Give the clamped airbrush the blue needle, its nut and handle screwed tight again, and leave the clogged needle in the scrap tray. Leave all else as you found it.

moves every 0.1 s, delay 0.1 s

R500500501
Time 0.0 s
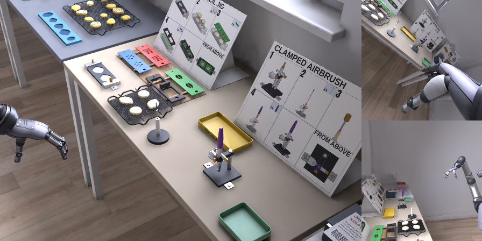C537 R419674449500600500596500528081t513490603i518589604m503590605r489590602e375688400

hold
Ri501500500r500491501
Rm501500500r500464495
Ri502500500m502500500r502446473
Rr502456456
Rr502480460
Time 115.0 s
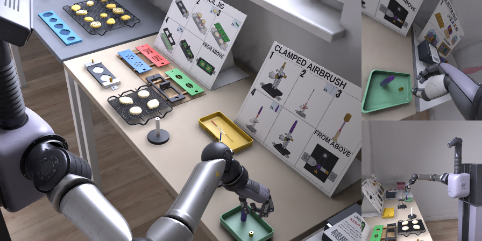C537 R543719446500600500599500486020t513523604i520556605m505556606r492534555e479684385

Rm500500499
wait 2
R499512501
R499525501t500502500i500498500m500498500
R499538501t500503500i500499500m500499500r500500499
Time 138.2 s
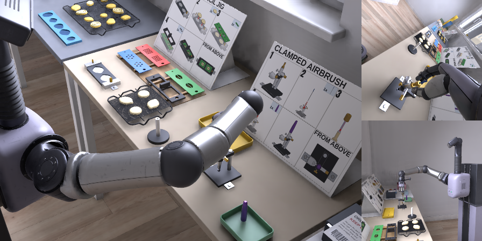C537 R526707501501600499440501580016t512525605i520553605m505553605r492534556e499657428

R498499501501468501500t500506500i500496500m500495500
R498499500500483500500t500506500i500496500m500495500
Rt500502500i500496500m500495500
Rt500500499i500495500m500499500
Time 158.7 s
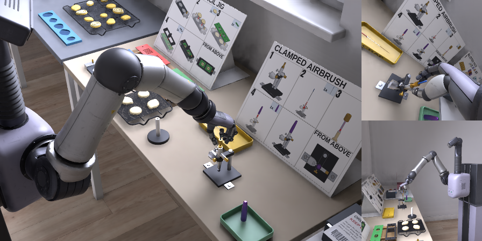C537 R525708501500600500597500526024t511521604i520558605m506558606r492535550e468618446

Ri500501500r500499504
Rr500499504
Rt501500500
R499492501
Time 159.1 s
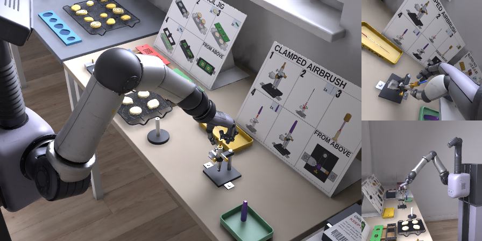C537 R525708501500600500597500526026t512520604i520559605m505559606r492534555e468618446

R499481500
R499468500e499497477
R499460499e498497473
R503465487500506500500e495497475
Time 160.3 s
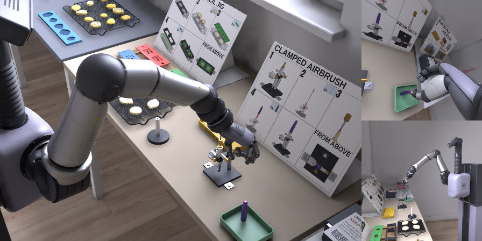C537 R537700467500600501596500471026t513520604i520559605m505559606r492534555e463615435

R509550472499513500500e520511529
R504547486e520513531
R500539495e516512528
R499525498500501499500e510508519
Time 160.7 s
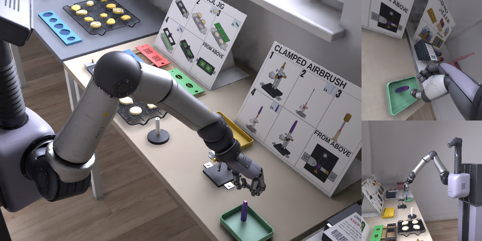C537 R540716459499600500592500461026t513520604i520559605m505559606r492534555e469619445

Re505504511
hold
hold
hold
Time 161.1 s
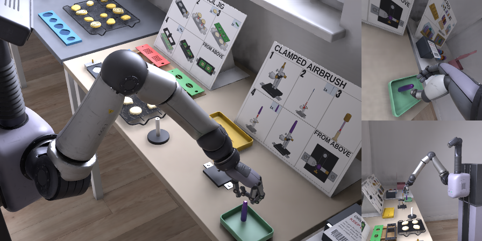C537 R539719459500600500592500460026t513520604i520559605m505559606r492534555e471620448

R499507501m500499499
R499516502t500504500i500498500m500497499
R498523502t500502500m500498500
R499525501t500503500m500498500
R499523501t500499500i500501500m500501500
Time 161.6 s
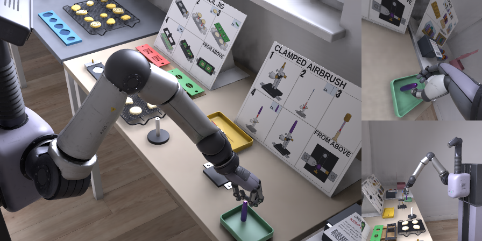C537 R539724459500600500592500460022t513522604i520557605m505557605r492534555e473623454

R499519500t500499500i500499500m500501500
R499512500t500499500m500501500
Ri500499500m500499500
hold
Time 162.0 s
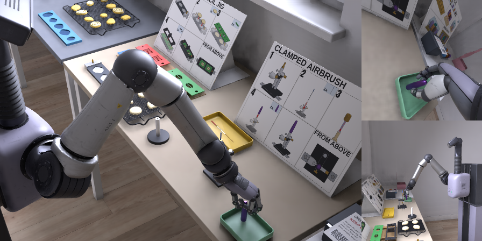C537 R539731459500600500592500460023t513522604i520556605m505557605r492534555e475626459

Rt500503500i500496500m500496500
Rt500504500m500495500
Rt500504500i500495500
Rt500504500i500495500m500495500
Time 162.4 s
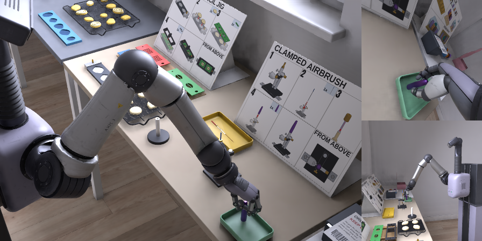C537 R539731459500600500592500460016t513524604i520553605m505553605r492534555e475626459

Rt500504500i500495500m500495500
Ri500495500m500495500
Rt500499500i500495500m500500499
Rt500504499i499498499m500499499
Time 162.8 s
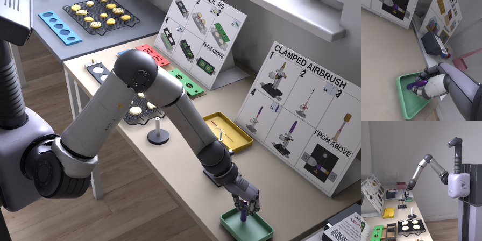C537 R539731459500600500592500460010t513526605i520548606m505549606r492534555e475626459

Rt501510497i499498498m500497498r500500498
Rm500496499
Rt501508498i499497499r500500497
Ri499496499
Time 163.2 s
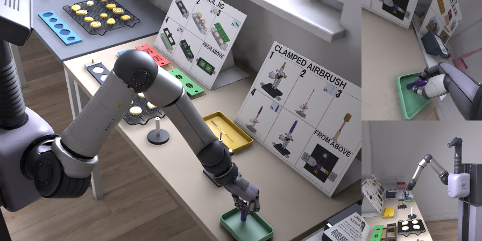C537 R539731459500600500592500460009t513528604i520549605m506549605r492534553e475626459

Ri499495499m499495498r500500498e502499493
Rt501508498r500500498e508499477
Re514500460
Rr500500498e518503448
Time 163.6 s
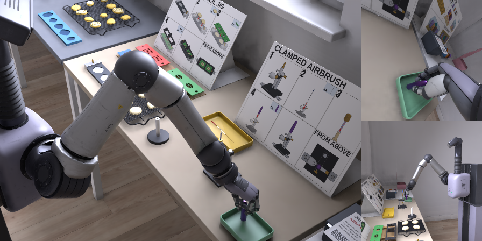C537 R539731459500600500592500460008t513528604i520548605m505548605r492534551e477626453

Re519508444
Rt500508497r500501498e519514443
Rt500509497r500501498e518520444
R499499501500500500500e517525445
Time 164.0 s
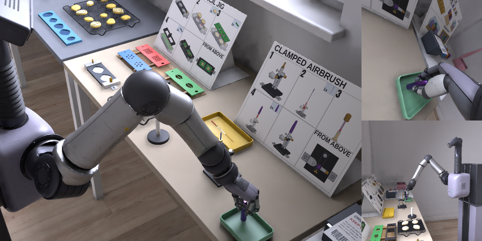C537 R539731459500600500592500460008t513528604i520548605m505548605r492534549e483629433

Rr500501499e515530448
Rr500501499e514535451
Re512539454
Re510543458
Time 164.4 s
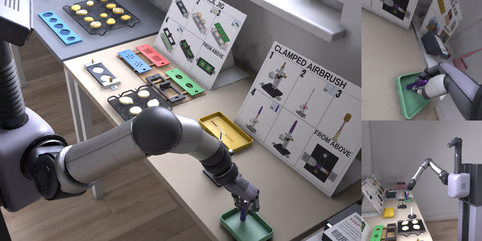C537 R539731459500600500592500460008t513528604i520548605m505548605r492536547e488640416

Re508545462
Re507547468
Re505546473
Rt500510497i499495498m500495498e503543479
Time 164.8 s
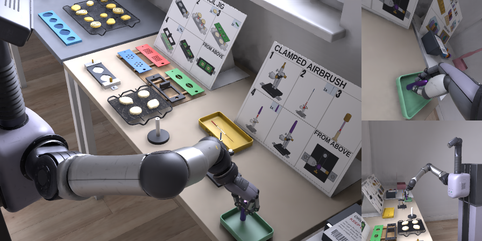C537 R539731460500600500592500460008t513528604i520548605m505548605r492536547e491656404

Re502538485
Re501533489
Rt501510497e500529491
R500498500500499500500
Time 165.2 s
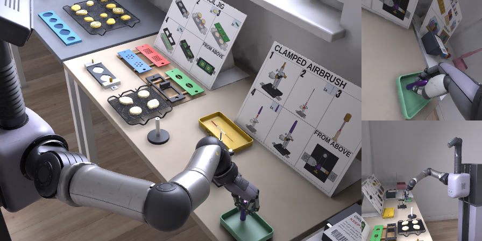C537 R539731460500600500592500460008t512528604i520548605m505549605r492536547e491668400

R499494500500498500500e498513494
R499488501500494500500e496511492
R499484501500489500500e493510489
R499479500500484500500
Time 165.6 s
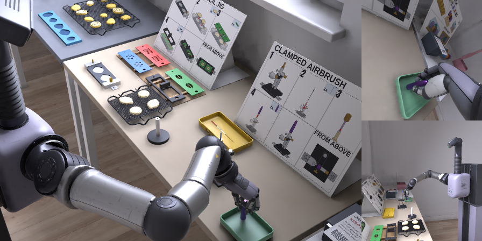C537 R539729459500600500593500464008t512528604i520548605m505549605r492536547e490672397

R499476500500481499500
R499474500500479499500
R499473501500478500500
R500472501500477500500
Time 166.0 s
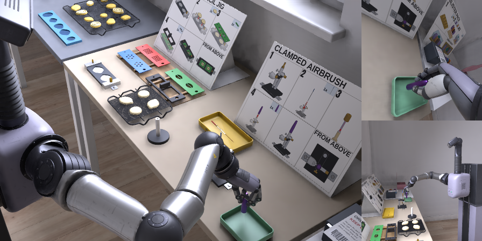C537 R539721459500600500599500486008t512528604i520548605m505549605r492536547e486677391

R500472501500477500500
R499472501500477500500
R499472501500477500500m500494497
R499472500500477500500
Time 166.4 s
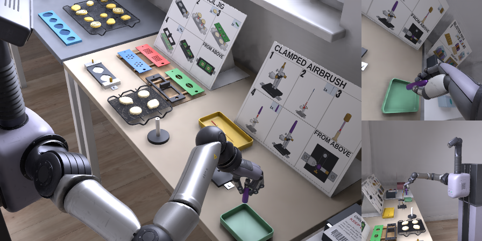C537 R539711459500600500599500513008t512528604i520548605m505549605r492536547e483681388

R499472500500477500500
R499472501500477500500
R499472503500477500500i499495498
R498472505500477500500
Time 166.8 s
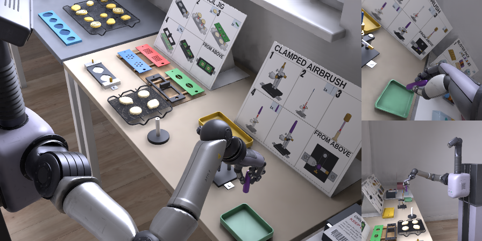C537 R539702459500600500592500540008t512528604i520548605m505548605r492536547e483682388

R497472508500477499500
R495472513500478500500
R493472521500478500500
R489475532500480500500
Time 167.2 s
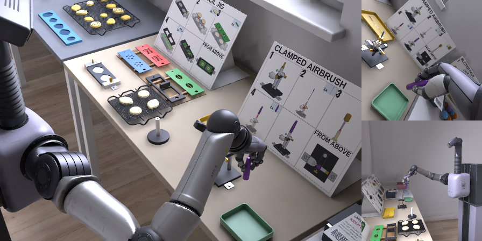C537 R538692462500600500578500563008t512528604i520548605m505548605r492536547e484677390

R485482546500484500500
R481489556500490500500
R479495562500495500500
R478499562
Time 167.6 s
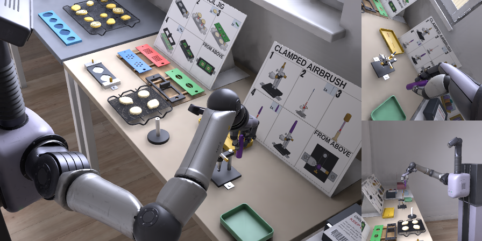C537 R533686478500600500565500576008t512528604i520548605m505548605r492536547e489664397

R479501560
R482503552
R486507538
R491508523
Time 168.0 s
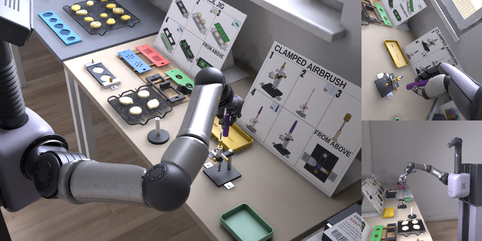C537 R527687497500600499564501576008t512528604i520548605m505548605r492536547e492652409

hold
R498502504
hold
hold
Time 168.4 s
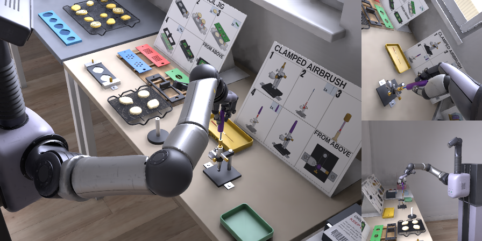C537 R525689501500600500565500576008t512528604i520548605m505548605r492536547e492652411

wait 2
R499500501500500499500
R499501501
R499501501499500498500
R499502501499500498500
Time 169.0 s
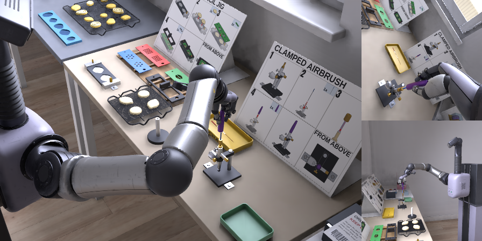C537 R525689502501600500565500576008t512528604i520548605m505548605r492536547e492651411

R499502501499500497500
R499503501
R499504501
R499506501
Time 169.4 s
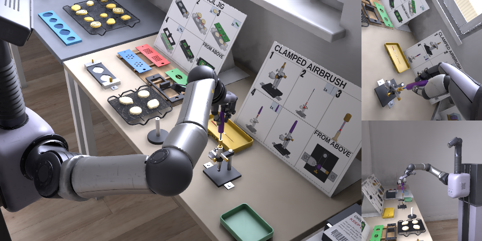C537 R525690502503600499565499576008t512528604i520548605m505548605r492536547e492651411

R499506501
R499506501
R499506500
R499506500
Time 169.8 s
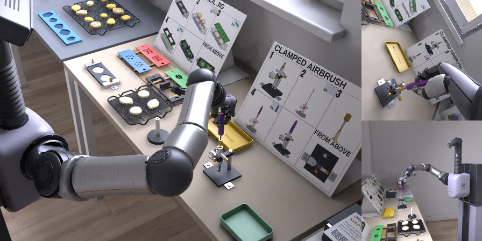C537 R525692502503600499565499576008t512528604i520548605m505548605r492536547e493652411

R499506500
R499506501m500493497
R499506501
R499506500
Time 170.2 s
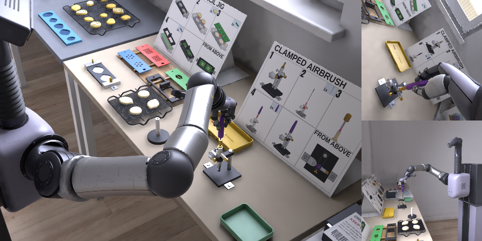C537 R525695502504600499565498576008t512528604i520548605m505548605r492536547e493653411

R499506500
R499506500
R499506501
R499506501
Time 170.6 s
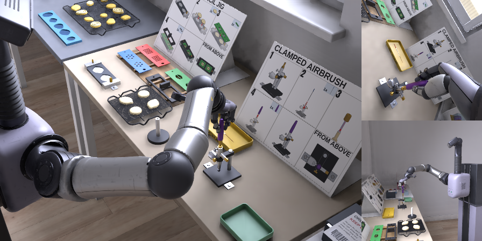C537 R525697502503600499565499576008t513528604i520548605m505548605r492536547e493653411

R499506501
R499506500
R499506500
R499506500
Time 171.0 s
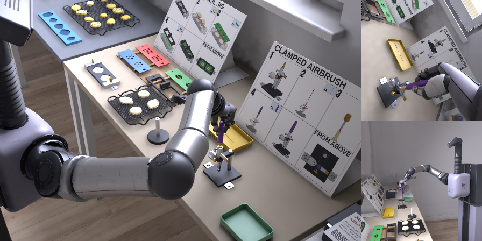C537 R525699502503600499565499576008t513528604i520548605m505548605r492536547e493654411

R499506500
R499506501
R499506501
R499506501
